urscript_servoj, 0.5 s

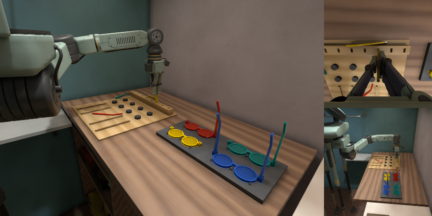R joints -69 98 82 92 83 95 -20, 737 204 901, 5 0 -100, -7 -100 0, 4. Torso joints 619. Base. Camera 207 -403 1135, 64 67 -37, 73 -68 3
servoj([-1.2021, 1.7120, 1.4302, 1.6062, 1.4420, 1.6630, -0.3474])
rq_move(246)
set_torso([0.619])
set_base([0.000, 0.000, 0.0000])

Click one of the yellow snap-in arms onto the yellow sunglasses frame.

servoj([-1.1968, 1.7694, 1.3774, 1.5833, 1.3851, 1.7161, -0.3475])
rq_move(255)
